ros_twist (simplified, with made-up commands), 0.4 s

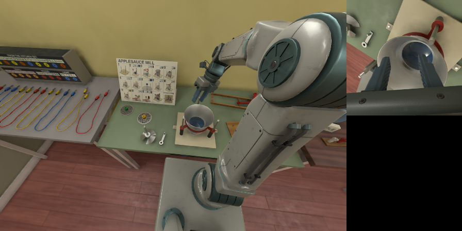R 427 80 214, -18 28 -94, 50 -80 -33, 42. Base. Camera -4 159 651, 58 7 -81, 12 -99 0

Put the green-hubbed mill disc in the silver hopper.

twist: {linear: {x: 0.021, y: 0.224, z: -0.069}, angular: {x: -0.12, y: -0.10, z: 0.04}}
gripper: {position: 0.042}
cmd_vel: {linear: {x: 0.000, y: 0.000}, angular: {z: 0.000}}
